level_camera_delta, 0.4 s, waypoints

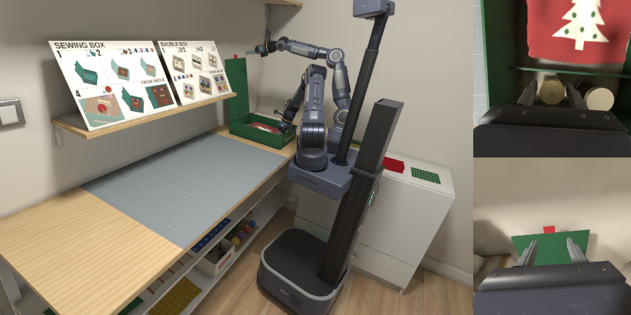R 101 167 1831, -79 34 50, 53 0 84, 59. L 336 637 1621, -20 97 12, 54 0 84, 58. Base. Camera 684, 4 45 89, 100 -9 0

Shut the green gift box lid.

R500500500 L499423491499505500500 B500500500
